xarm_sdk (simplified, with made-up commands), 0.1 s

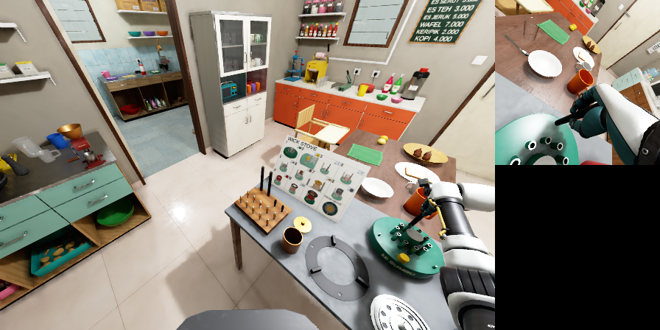R 462 -727 161, 1 -2 -100, 70 -71 2, 8, tips 15 34 124, 24 55 125, 6 57 125, -10 43 56, -22 42 51. Base. Head -1 39. Camera 81 -9 727, 77 -1 -64, -2 -100 -1
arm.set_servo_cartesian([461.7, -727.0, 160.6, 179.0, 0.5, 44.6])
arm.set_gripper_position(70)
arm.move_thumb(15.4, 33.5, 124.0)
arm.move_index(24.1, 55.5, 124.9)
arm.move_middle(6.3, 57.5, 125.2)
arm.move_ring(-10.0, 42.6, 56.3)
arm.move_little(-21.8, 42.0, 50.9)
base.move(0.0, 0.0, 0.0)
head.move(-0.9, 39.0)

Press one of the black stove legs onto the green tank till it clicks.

arm.set_servo_cartesian([462.0, -727.1, 160.9, 178.8, 0.5, 44.6])
arm.set_gripper_position(0)
arm.move_thumb(15.4, 38.6, 123.0)
arm.move_index(23.1, 53.4, 124.9)
arm.move_middle(6.3, 54.5, 124.2)
arm.move_ring(-10.1, 42.9, 56.2)
arm.move_little(-21.2, 41.3, 51.4)
base.move(0.1, 0.0, 0.0)
